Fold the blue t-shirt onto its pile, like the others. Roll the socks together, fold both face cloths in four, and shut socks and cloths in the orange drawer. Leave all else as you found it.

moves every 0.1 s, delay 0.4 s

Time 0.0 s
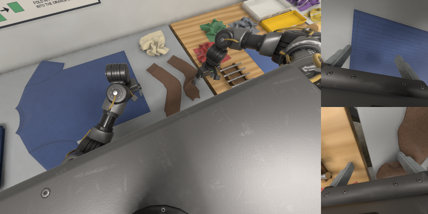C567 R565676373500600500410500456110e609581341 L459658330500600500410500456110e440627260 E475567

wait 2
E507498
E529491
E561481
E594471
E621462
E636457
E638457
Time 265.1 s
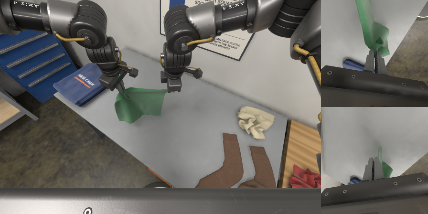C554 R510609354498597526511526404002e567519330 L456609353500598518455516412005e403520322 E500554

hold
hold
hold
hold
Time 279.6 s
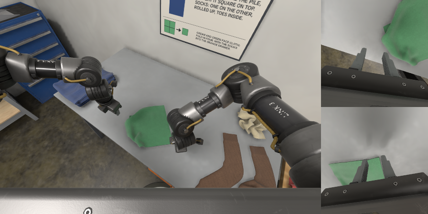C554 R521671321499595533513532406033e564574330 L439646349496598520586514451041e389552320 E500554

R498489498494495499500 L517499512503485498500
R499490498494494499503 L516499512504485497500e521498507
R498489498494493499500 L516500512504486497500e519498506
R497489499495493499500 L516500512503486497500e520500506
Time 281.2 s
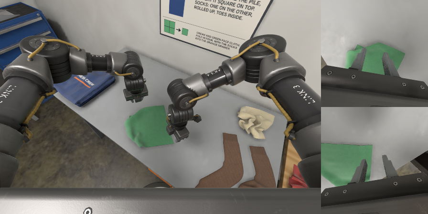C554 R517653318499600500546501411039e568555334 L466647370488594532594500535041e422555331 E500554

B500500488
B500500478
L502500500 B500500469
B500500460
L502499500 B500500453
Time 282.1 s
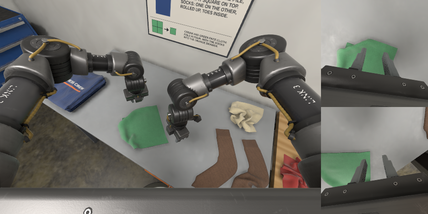C554 R517653318500600500546500411039e568555334 L466647370488594532593500536041e423555331 E500554

B500500426
L501499499 B500500423
B500500420
B500500419
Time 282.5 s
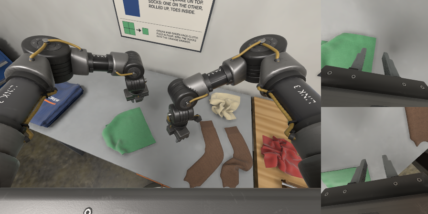C554 R517653318500600500546500411039e572555332 L467647370488594532593500536041e427555333 E500554

L500500500500501500500 B500500420
L500500500 B500500420
B500500422
B500500427
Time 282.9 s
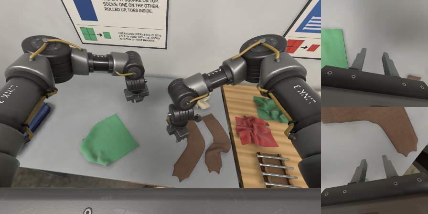C554 R517653318500600500546500411039e569555334 L467647370488594532593500536041e424555331 E500554

B500500431
B500500435
B500500442
B500500448
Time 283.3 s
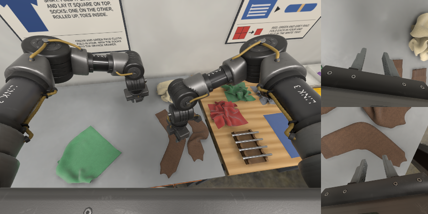C554 R517653318499600500546500411039e569555334 L467647370488594532594500535041e423555331 E500554

R499500500 B500500456
L498499499 B500500463
B500500472
B500500481
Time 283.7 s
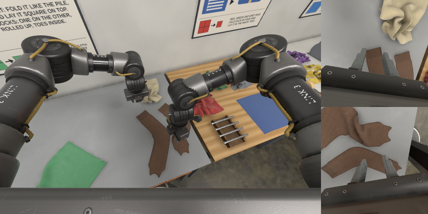C554 R517653318499600500546500411039e568555334 L466647370488594532594500535041e423555331 E500554

R499500500 L499500500 B500500490
R498500500 L498500500500499500500
hold
hold
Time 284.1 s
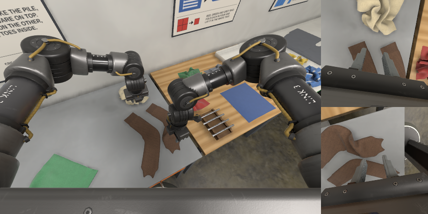C554 R517653318499600500546500411039e569555333 L466647370488594532594500535041e424555332 E500554

hold
hold
R500513497501500501500 L511518508500499500497
R499526494502500501500 L521536515
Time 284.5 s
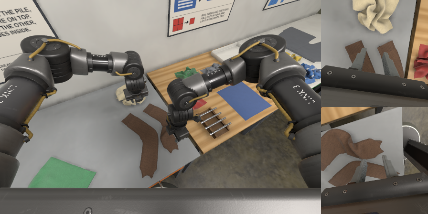C554 R516653318499600500546500411039e568555334 L466647370488594532593500536041e423555331 E500554

R499531494503500501500 L524542517500499500500
R500529496503500501500 L522538516
R500525496503500501500 L517532511500499499500
R499522496503500501500 L512528508
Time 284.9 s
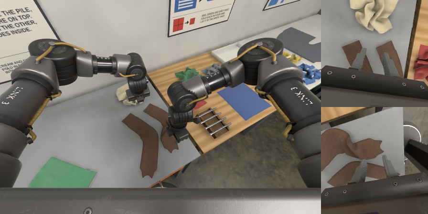C554 R517655318499600501546501411039e568557334 L468649372488594531593500536041e426557332 E500554

R499520497 L507524506
R499519499 L505521504
R499518499e499512497 L504518503
R500516499e498510497 L502516503
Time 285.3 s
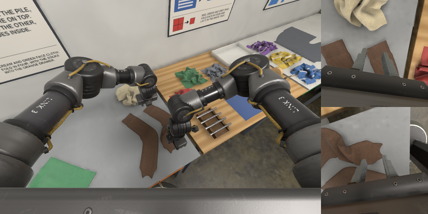C554 R516668315498600505546505411039e567568332 L476666377487595530592501538038e440569329 E500554

R500514499e500510497 L501513501
R500511499e500509497 L501509501
R500506500e501504499 L501505500
R500502500e501501500
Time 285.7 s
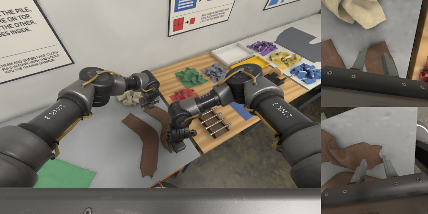C554 R516677315497600506546507412039e566575330 L479676380487595530592500538038e447577327 E500554

Re501500500
hold
hold
R500501500 L500501500
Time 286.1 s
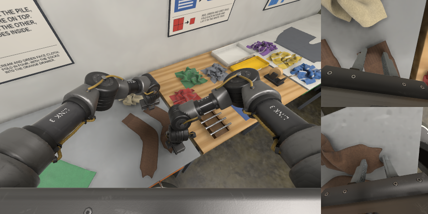C554 R516681315497600506546507412039e566578329 L479680380488595530592500538038e450580325 E500554

R500502500 L500502501
R500502500 L499502501
R500502500 L499502501
R500502500 L499502501
R500502500 L500502500
hold
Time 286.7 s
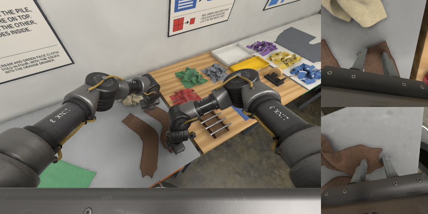C554 R516682315497600506546507412039e566579329 L480681381488594530592500538038e451581325 E500554

hold
R500502500500500501495 L500501500500500500495
R499502501 L500502500
R498502502500500500489 L500502500500500500490
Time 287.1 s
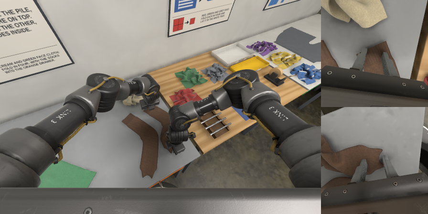C554 R516682315497600506546507412039e566579329 L479681381488594530592500538038e451581325 E500554

R497502505
R498501505501500500494 L499503501499500500494
R497501506 L499503501
R498502504500500500495 L499503501500500500495
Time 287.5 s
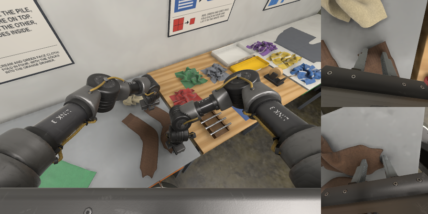C554 R516682315497600505546506412035e567579329 L479681381488594531592500538033e451581325 E500554

R498502504
R499502503500500500494 L499503500500500500494
R499502503
R499502503500500500494 L500503500500500500494
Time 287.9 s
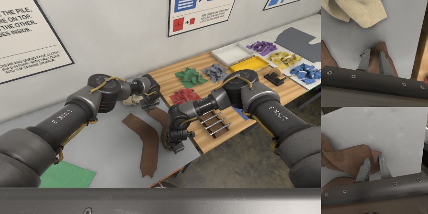C554 R515682316497600506546507412023e566579329 L479682381488595530593500538022e452581325 E500554

R498502504500500500494 L500503500500500500494
R499502504
R499502503
hold
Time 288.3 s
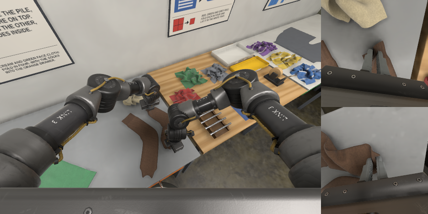C554 R514682317497600506546507412012e566579329 L479682382488594531593500538012e452581325 E500554

hold
hold
hold
hold
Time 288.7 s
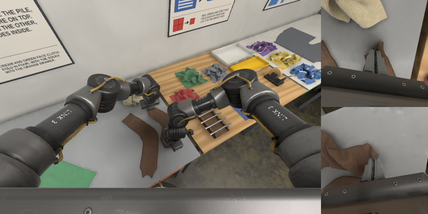C554 R514682319497600506546507412004e565579329 L479681382487594531593500538004e452581325 E500554

hold
R502495496498505502500 L499497500
R504488490497510503500 L498490500499500500500
R503484487497512503500 L498485500
R502483486497511503500 L499483498
R500483486497511503500 L496483497500501500500
R498484487497511502500 L494482497
R494482488498511502500 L493482496499501499500
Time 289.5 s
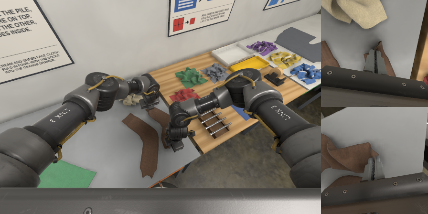C554 R514681317495600505542506409004e568578329 L479680381487594530593500538004e450580326 E500554

R491481487498510502500 L491481495
R487480485498509502500 L486481492500501500500
R483481484498508502500 L484480491500502500500
R480484484498509503500e482492503 L482484490500502500500
